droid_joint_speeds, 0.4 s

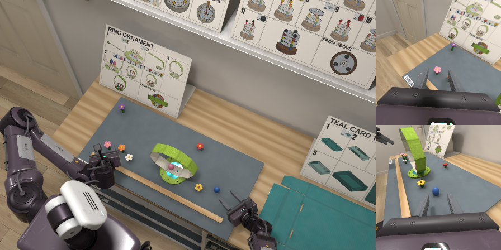R joints 70 70 -122 89 16 36 -118, 493 -251 851, 43 81 -41, 88 -47 0, 46. L joints 85 50 -138 132 47 -106 -84, 422 255 939, 63 52 -57, 64 -77 0, 50. Torso joints 755. Base. Camera -43 -370 2398, 43 23 -87, 46 -89 -1

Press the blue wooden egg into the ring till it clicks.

[-0.03, -0.06, 0.02, 0.00, 0.02, -0.06, 0.01, 0.58, 0.00, 0.01, 0.00, 0.00, 0.00, 0.01, -0.01, 0.55, 0.000, 0.000, 0.000, 0.000]
